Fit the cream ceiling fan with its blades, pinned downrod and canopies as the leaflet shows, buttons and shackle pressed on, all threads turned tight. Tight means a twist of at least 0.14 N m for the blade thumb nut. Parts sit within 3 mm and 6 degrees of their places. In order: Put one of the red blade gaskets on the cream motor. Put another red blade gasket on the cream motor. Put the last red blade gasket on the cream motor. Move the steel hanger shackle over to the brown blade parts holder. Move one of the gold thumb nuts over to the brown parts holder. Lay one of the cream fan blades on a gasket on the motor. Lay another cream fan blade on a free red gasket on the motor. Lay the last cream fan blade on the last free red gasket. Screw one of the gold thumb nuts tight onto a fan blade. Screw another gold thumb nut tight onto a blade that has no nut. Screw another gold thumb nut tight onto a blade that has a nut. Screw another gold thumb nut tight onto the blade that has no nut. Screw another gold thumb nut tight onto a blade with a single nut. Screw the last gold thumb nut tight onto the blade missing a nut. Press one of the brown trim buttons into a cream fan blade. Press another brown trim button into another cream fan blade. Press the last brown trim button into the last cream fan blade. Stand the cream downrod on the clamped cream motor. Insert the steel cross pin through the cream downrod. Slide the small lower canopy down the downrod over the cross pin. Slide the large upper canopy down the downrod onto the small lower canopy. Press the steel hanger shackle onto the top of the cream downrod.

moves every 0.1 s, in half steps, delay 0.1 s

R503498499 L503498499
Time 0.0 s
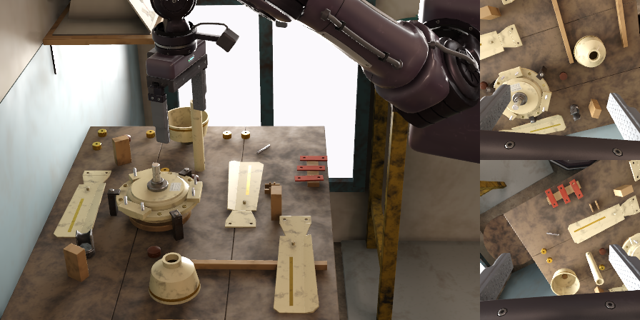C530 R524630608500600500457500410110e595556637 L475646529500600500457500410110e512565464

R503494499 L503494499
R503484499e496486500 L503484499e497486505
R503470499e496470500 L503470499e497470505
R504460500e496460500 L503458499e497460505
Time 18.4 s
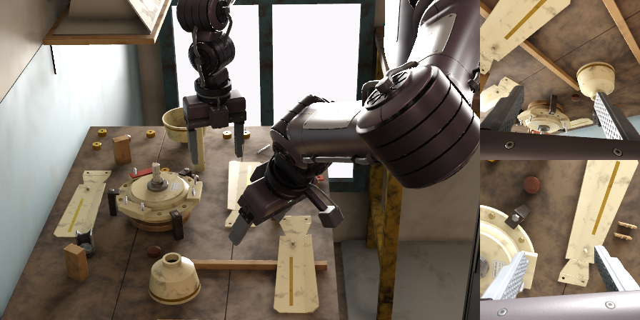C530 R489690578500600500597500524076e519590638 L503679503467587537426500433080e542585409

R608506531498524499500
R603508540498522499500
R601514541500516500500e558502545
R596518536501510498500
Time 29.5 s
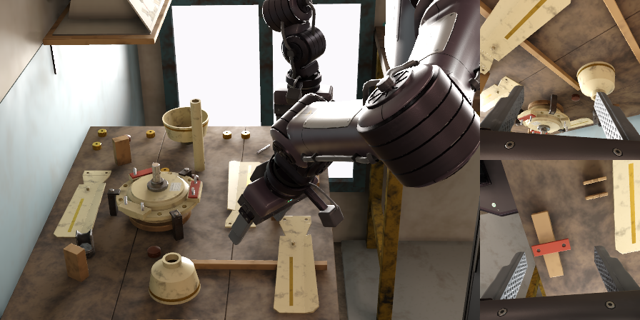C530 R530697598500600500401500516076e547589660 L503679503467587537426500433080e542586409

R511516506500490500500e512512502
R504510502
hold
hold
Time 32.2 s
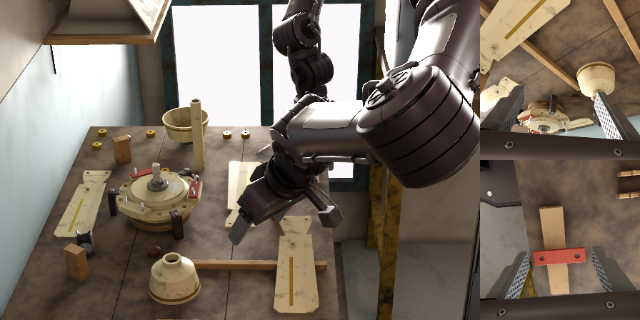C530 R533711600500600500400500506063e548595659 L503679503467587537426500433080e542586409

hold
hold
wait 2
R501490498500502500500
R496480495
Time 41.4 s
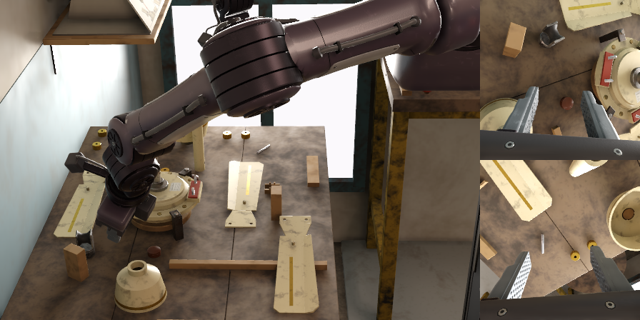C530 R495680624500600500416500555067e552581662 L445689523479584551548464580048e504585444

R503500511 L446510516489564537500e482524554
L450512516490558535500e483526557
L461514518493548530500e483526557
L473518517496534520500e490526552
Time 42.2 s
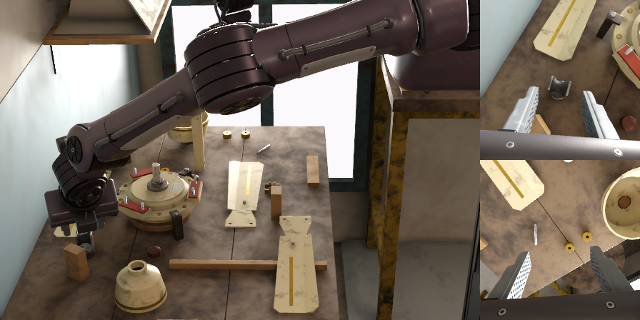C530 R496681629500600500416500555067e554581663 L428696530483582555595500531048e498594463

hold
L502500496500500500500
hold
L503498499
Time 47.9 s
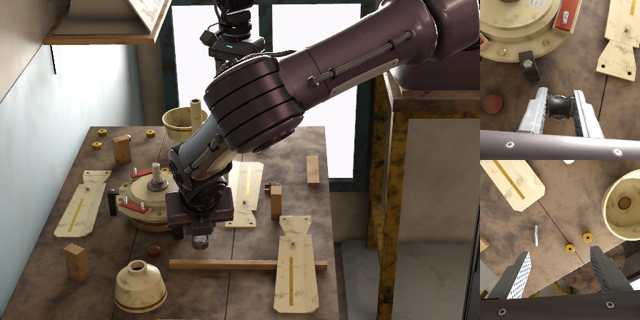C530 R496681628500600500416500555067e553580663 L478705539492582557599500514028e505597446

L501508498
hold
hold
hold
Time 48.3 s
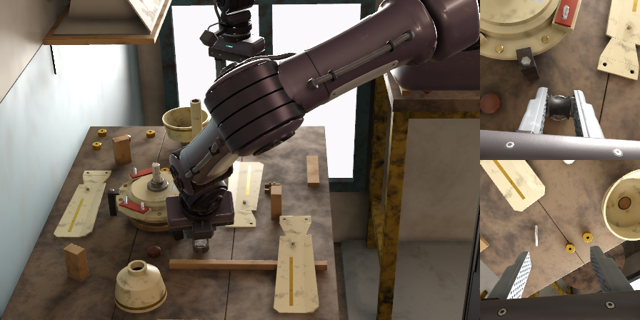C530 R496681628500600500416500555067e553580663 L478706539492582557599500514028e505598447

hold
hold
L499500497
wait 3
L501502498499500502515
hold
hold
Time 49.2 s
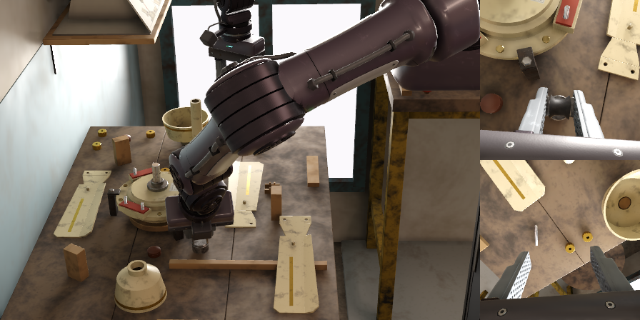C530 R496681628500600500416500555067e553580662 L478706539492582557599500514028e505598447

hold
L503498499
hold
hold
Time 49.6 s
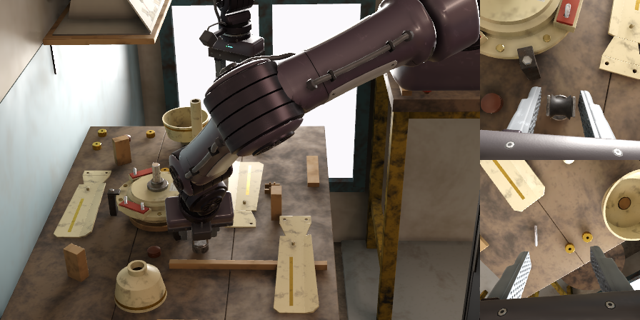C530 R496681628500600500416500555067e553580662 L477707539492582557599500514043e505598447

hold
hold
R502502492500510500467 L502488492
R503504486500524500500 L503476481
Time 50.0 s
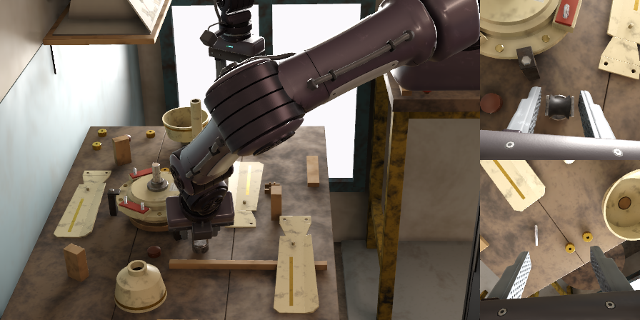C530 R496681628500600500416500555067e553580663 L478707539492582557599500514043e505598447

R504508475502542501500 L506458467498500499500
R505512466502558501500 L508444452494502499500
R502514458504572502500 L507438433483502498500
R497516451505580503500 L505440419471500495500
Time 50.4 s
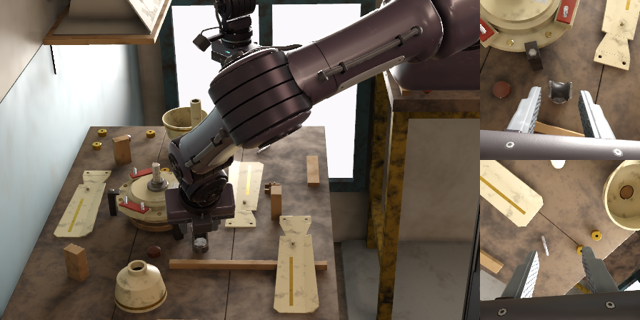C530 R496683623500600500437500578041e551581662 L478698532492583555599500513043e507591440

R488518446509584505500e437510470 L502446408458500493500
R478516445512586507500e423512458 L500456400447500492500
R467514443515586510500e418518449 L497464405446500491500
R463516442516584513500e418524437 L499468418452500492500e483466536
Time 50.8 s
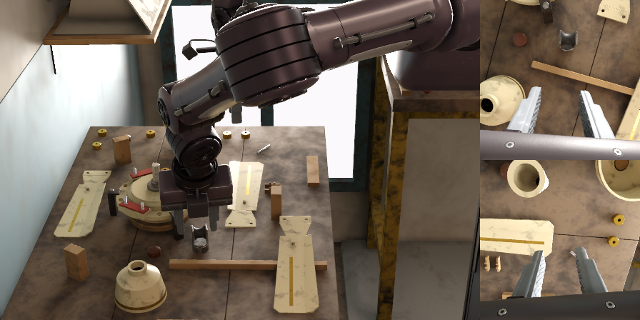C530 R494686613499600506487494599034e538584655 L479687515495594533599500513043e508577437

R461516442516584518500e416520427 L500476441466500495500e488484523
R454516446516582520500e413502409 L503486465479500498500e490492519
R441516454519582524500e416494400 L502492483
R429518468518580526500e429502396 L501498494496500500500
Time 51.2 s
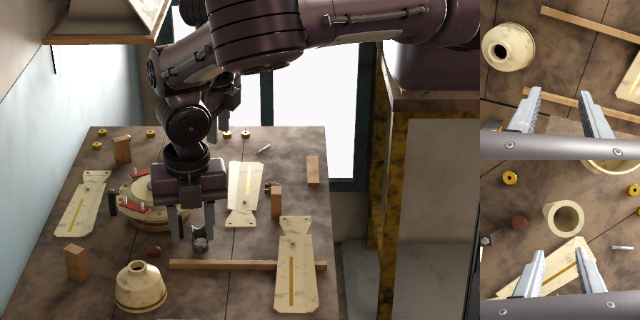C530 R484691599496598521557485581034e520587639 L478681499500600502599500513043e506571441

R419522486517574527500e448516403
R415524502514564528500e464530415 L502498501
R427528513510548524500e479534434
R447528519507532517500
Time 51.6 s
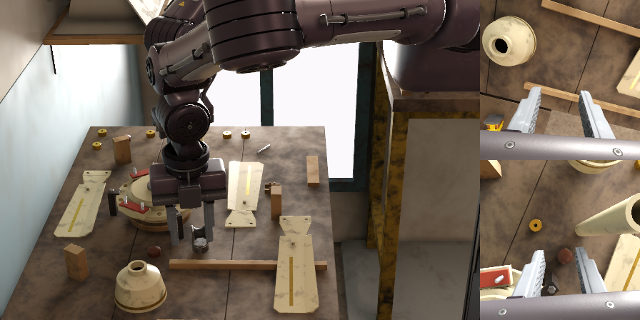C530 R466696595493593537593493536034e508590618 L478681498500600500599500513043e505571442

R470524518504518509500
R489516512502506505500
R499508506
hold
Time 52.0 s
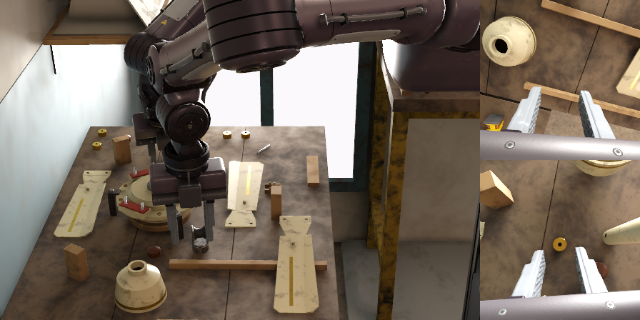C530 R457701598492591541598500520034e506595611 L478681498500600500599500513043e505571442

R502500501500500500500
hold
hold
hold
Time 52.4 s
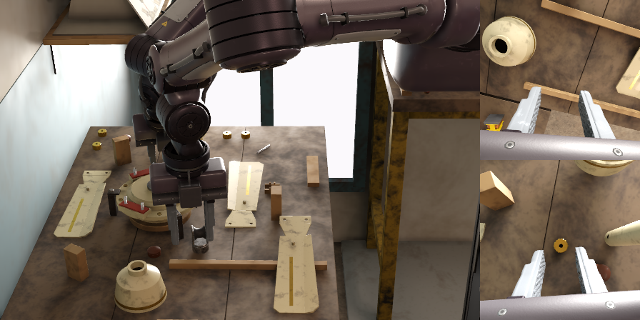C530 R457702599492591541598500520034e506596611 L478681498500600500599500513043e505571442

hold
R505498503 L504498502
R504498505
L504498502
hold
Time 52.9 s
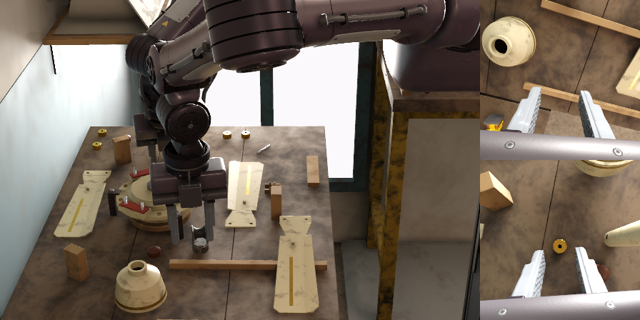C530 R457702599492591541598500520034e506596612 L478681499500600500599500513043e505571442

hold
R502512505
R501524512
R499528515
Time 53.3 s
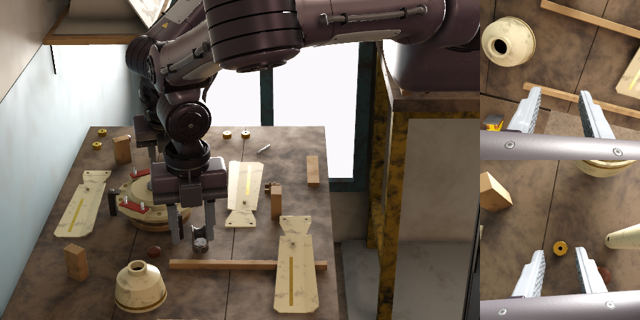C530 R457704600492591541598500520034e506596612 L479681499500600500599500513043e505571442

R499528515
R501526514
R501522512
R501512507
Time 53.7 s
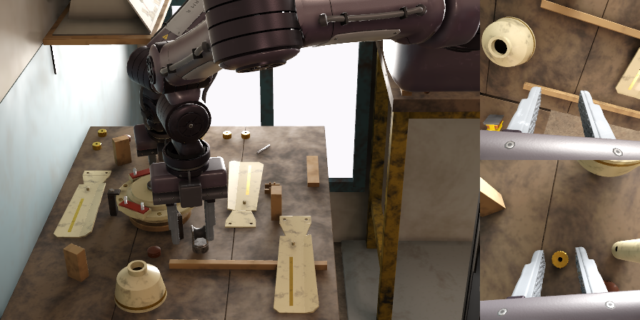C530 R456710603492591541598500520034e507600611 L478681499500600500599500513043e505571442

hold
hold
R503496499500500500476
hold
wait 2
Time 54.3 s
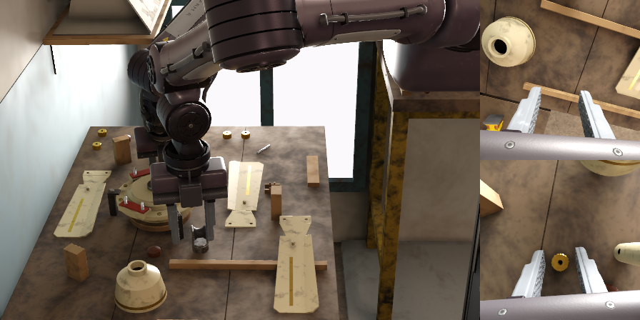C530 R456711603492591541598500520034e507601610 L478681499500600500599500513043e505571442

hold
hold
hold
hold
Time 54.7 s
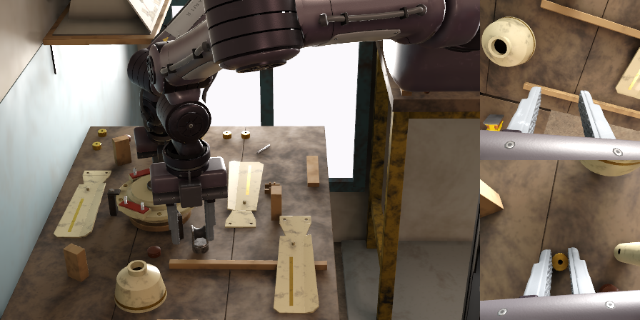C530 R456711603492591541598500520017e507601610 L478681499500600500599500513043e505571442

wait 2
R505490496
R509478491
R523464483501496498500
R540456476502492496500
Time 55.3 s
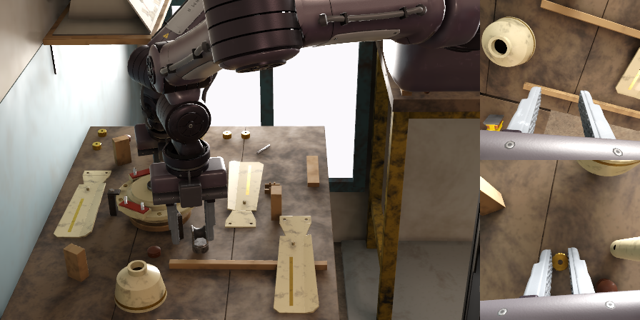C530 R457709602492591541598500520017e507600611 L478681499500600500599500513043e505571442

R562450474500488496500
R580452478501486494500e505468532
R589464491500486496500e507464533
R594478512500488500500e511464538
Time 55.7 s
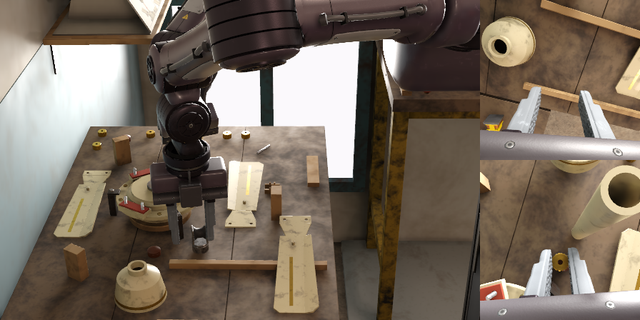C530 R472698596490591541595496530017e508593618 L479681499500600500599500513043e505571442

R590494540498492504500e526478557
R578508563497494505500
R554510581497494505500
R530508591498492504500e569500587
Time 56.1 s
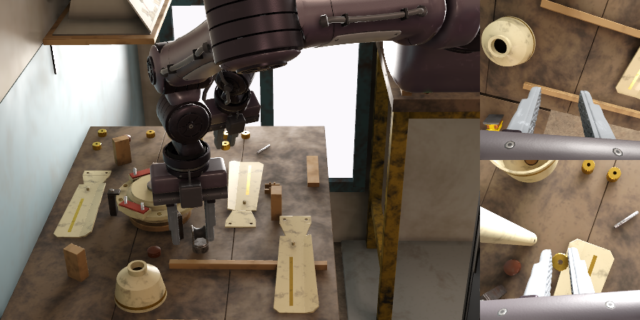C530 R488697604486591540593499536017e514587632 L479681498500600500599500513043e505571442

R512508586500490500500e575514579
R498510574500490500500e563510557
R492520553502492501500e533508527
R493528530503494499500e514520508 L501500498
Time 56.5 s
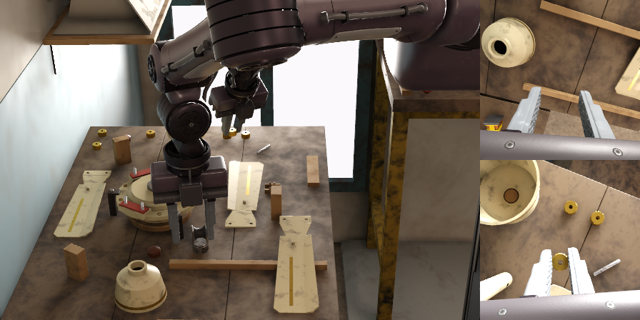C530 R491700623482591538591501542017e529588649 L479681499500600500599500513043e505571442

R496528512e504524500
R499524502e500522496
hold
R504502497
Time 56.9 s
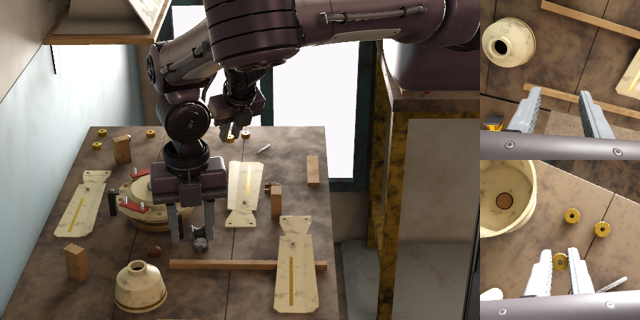C530 R490706628482591538590499544017e531592650 L478681499500600500599500513043e505571442

hold
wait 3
R501498498
hold
hold
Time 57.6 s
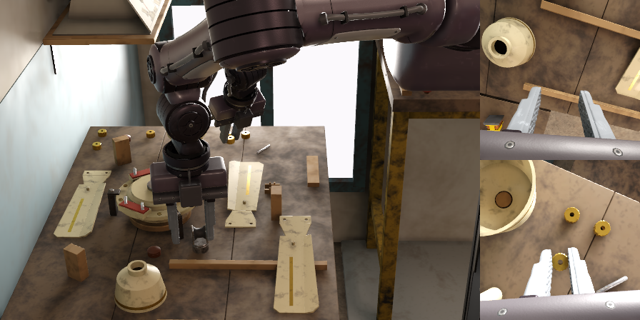C530 R490707627481591538590500544017e531593650 L478681499500600500599500513043e505571442

R501498498
hold
R504500497
R504502497
R503504499
R502506501
R503508499
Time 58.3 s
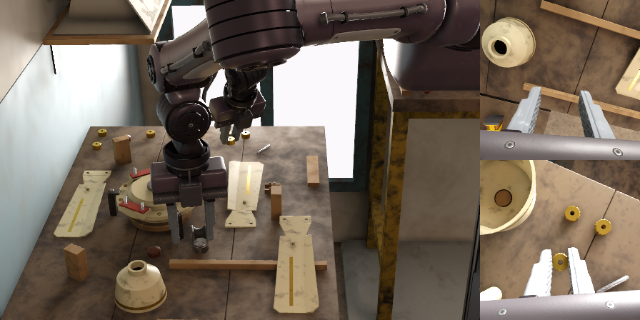C530 R490707627481591538590500544017e531593649 L478681499500600500599500513043e505571442

R501508498
R501508498
R503508499
R503506499
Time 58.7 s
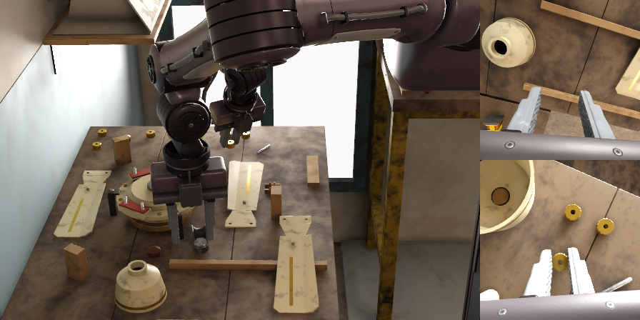C530 R490709627481591538590500544017e531594649 L478681499500600500599500513043e505571442

R501506498
R503506499
R503504499
hold
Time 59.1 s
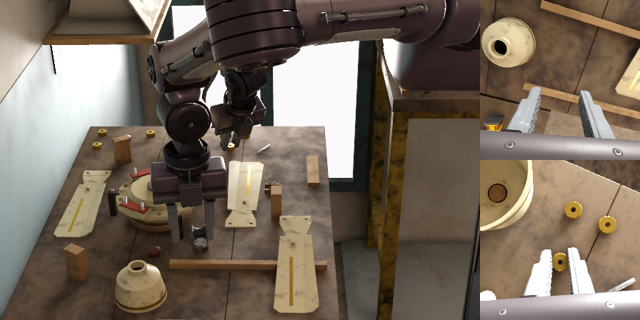C530 R490711627481591538590500544017e530595648 L478681499500600500599500513043e505571442

hold
R501500498500498500511
hold
hold
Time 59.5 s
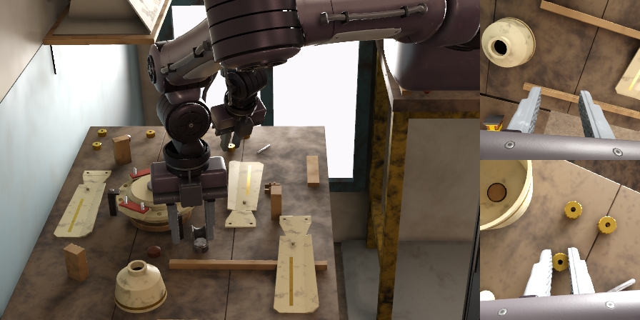C530 R490711627481590538589500545017e530595648 L478681499500600500599500513043e505571442

hold
hold
hold
hold
hold
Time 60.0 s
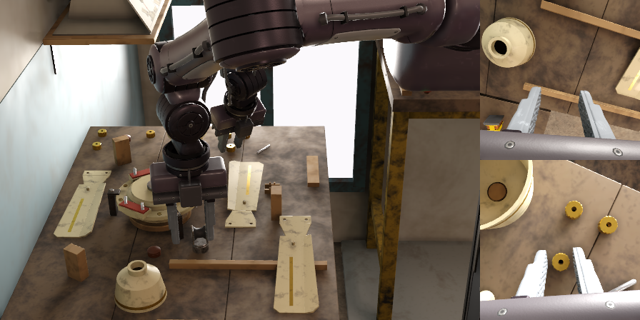C530 R490712627481591538589500545028e530596648 L478681499500600500599500513043e505571442

R504484497498498499500
R504472488499494497500
R504460475500482491500
R508454461500466484540
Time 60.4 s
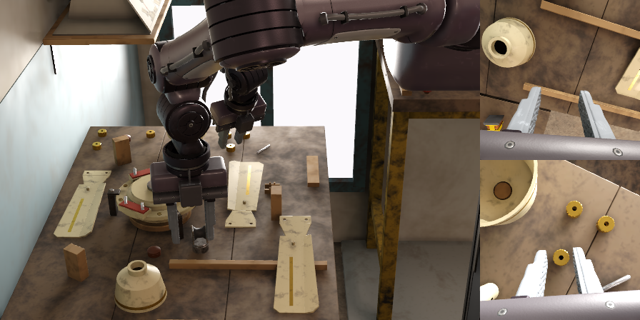C530 R490708625481591537587498549028e531594649 L478681499500600500599500513043e505571442

R506456447498448474540
R505464437498432470540e473472483
R502472428498424470540e466476475
R504476425498420470540e464482469
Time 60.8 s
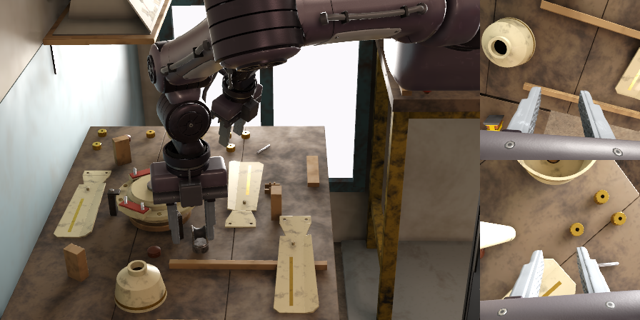C530 R491700615485594529563486577037e528588647 L478681499500600500599500513043e505571442

R502480421497418471529e460480465
R498484419497418476500
R497486417498418478500
R498488415497418480500
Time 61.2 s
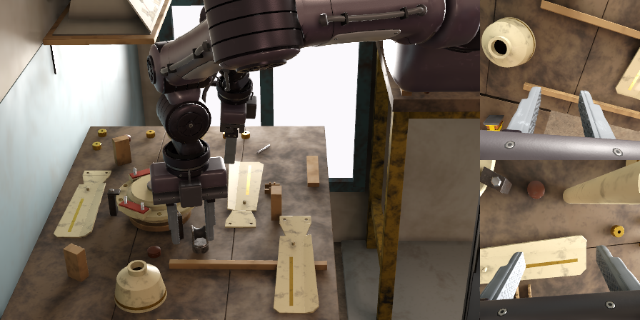C530 R491695595491598519493480598080e519584640 L478681499500600500599500513043e505571442

R498492415496416482500
R501496414496416482500
R506500414495416484500e465492438
R512504415493416487500e470490443
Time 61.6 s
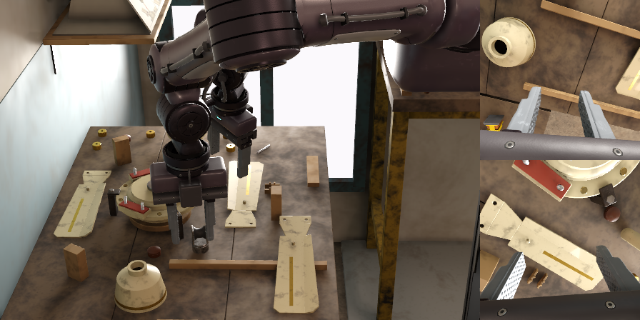C530 R491694576495599512433488573080e511583628 L478681499500600500599500513043e505571442

R518508421491420488500
R521514427490426490500
R521522441490440493500
R516526458493456496500
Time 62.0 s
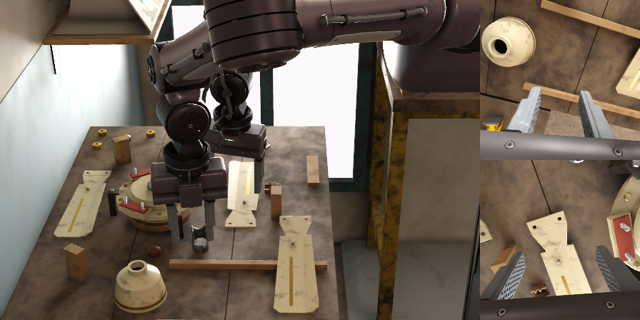C530 R494697559499600503403498523080e506582616 L478681499500600500599500513043e505571442

R511524476495474497500
R507518490496488498500
R503508499
R502502501
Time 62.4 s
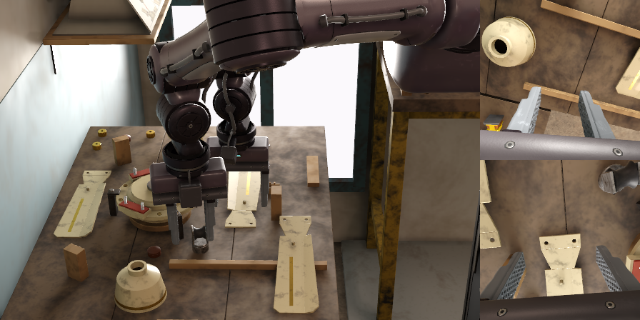C530 R496702554501600500400501506080e504585611 L478681499500600500599500513043e505571442

hold
hold
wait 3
R503498504
hold
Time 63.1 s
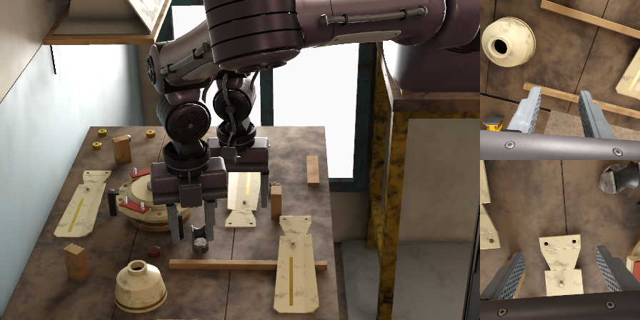C530 R496702554501600500400501506080e504585611 L478681499500600500599500513043e505571442

hold
R502500501
hold
R502508501
R502522501e504530505
R502532501e505540503
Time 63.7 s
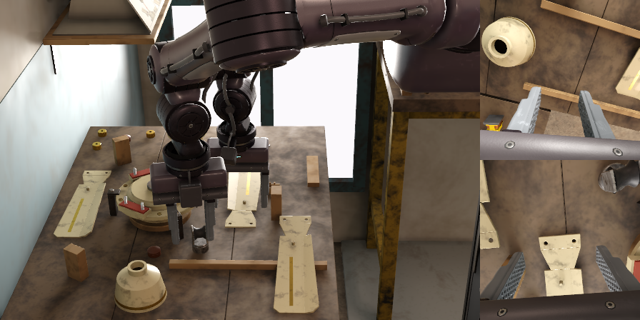C530 R496702554500600500400500506080e504586611 L478681499500600500599500513043e505571442

R501536503e503532495
R503534499
R503530499
R502522501e506528501
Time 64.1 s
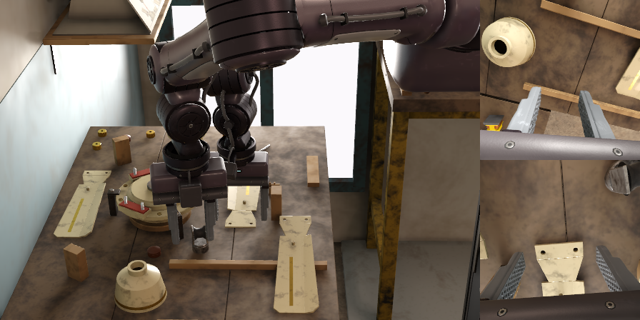C530 R496710554501600500400501506080e505593610 L478681499500600500599500513043e505571442

Re506520506
hold
R502502501500500500466
hold
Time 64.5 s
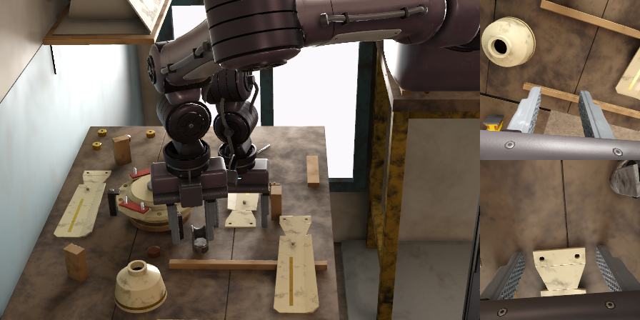C530 R496713554500600500400500506080e506596611 L479681499500600500599500513043e505571442

hold
hold
hold
R505500503
hold
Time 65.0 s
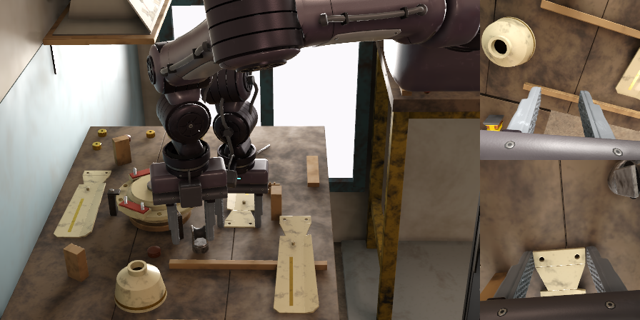C530 R495713554500600500400500506057e506596611 L478681499500600500599500513043e505571442

hold
hold
hold
R502486501
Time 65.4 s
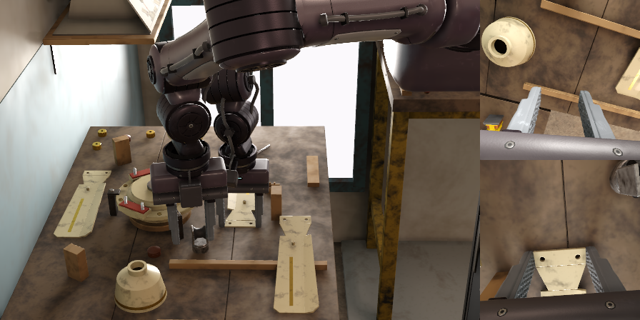C530 R496713554500600500400500506057e506596611 L478681499500600500599500513043e505571442

R502468501
R499440502
R499414502
R496396507
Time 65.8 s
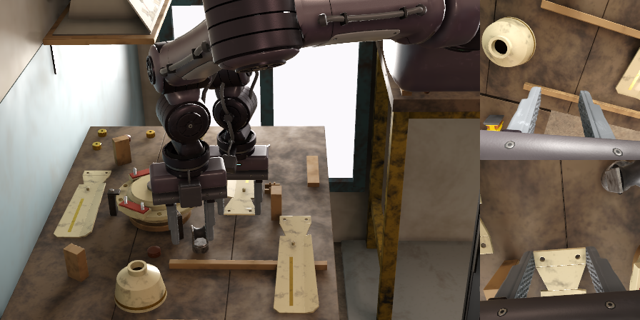C530 R496704554500600500400500506057e506592613 L478681499500600500599500513043e505571442

R489388512
R476390523500498500500
R460398535500496500500e516432529
R443416546502490501500
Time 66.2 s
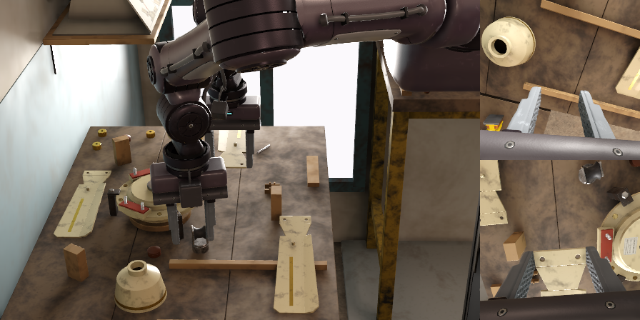C530 R491680558500600500400500505057e508578621 L478681499500600500599500513043e505571442

R428436552503482499500
R414468554501470498500
R403496552500458500500
R401520549502454501500
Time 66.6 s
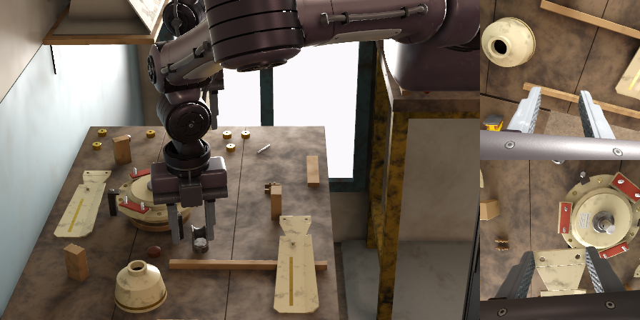C530 R474669570501600500401501486057e511568625 L479681499500600500599500513043e505571442

R404536543502456501500
R418552538501466503500
R438562530501476503500
R463568518501486503500
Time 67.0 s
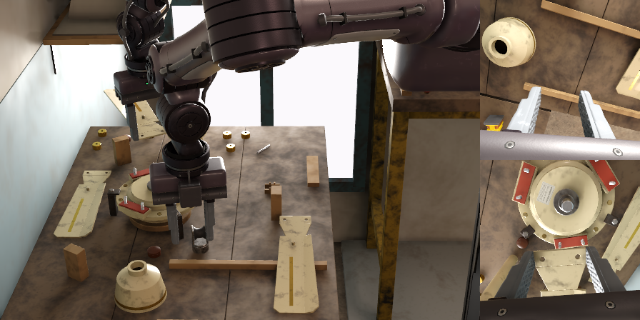C530 R454678579501600500409501458057e507571619 L478681499500600500599500513043e505571442

R484568509
R495554504
R502534501
R504516500
